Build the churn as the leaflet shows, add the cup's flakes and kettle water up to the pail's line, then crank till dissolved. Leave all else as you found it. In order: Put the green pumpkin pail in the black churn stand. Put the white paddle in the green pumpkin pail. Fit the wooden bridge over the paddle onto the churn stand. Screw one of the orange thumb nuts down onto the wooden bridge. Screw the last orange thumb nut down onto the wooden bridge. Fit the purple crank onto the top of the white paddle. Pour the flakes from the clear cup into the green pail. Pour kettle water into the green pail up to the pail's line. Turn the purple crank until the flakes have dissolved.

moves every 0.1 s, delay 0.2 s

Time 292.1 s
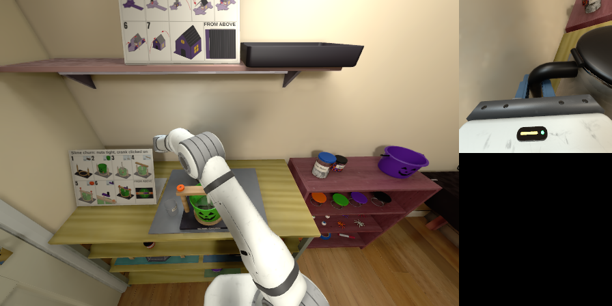C538 R474619424569538561543546422023e489558323

R559499499496508499500
R558499499497508499500
R558498499497508498500
R558498499496508498500
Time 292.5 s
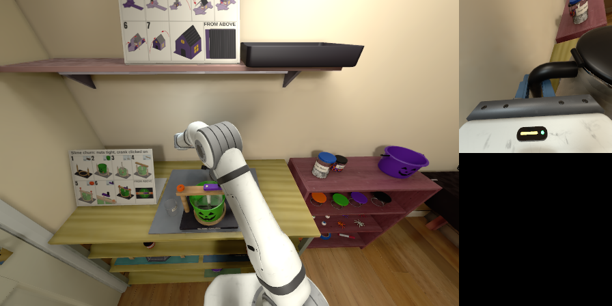C538 R499619425575538553535546418023e499552325

R559498499496508499500
R559499498496508500500
R558498498496508499500
R558498497496507499500
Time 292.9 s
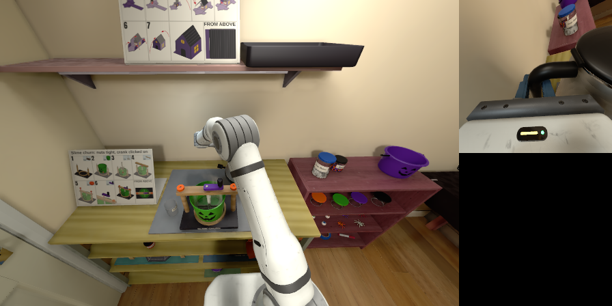C538 R523620426581538545526546415023e509549327

R558498498497507499500
R559499497497508500500
R558499497496508499500
R558498497496508499500
